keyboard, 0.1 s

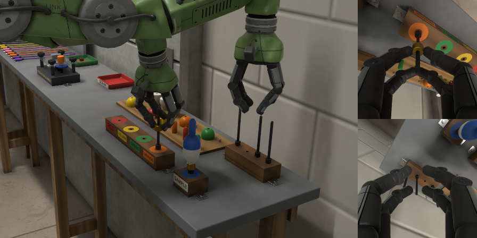R 162 324 927, 1 100 0, -94 1 35, 15, tips 19 -15 147, 18 15 147, -18 15 146, -18 -15 146. L -29 403 1034, 12 96 24, -88 0 47, 13, tips 18 15 147, 18 -14 147, -18 -7 144, -18 6 144. Base. Camera 500, 1 36 93, 100 -2 0

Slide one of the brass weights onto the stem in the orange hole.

L> a1 f9 x13 thumb 0 2 1 index 0 -3 1
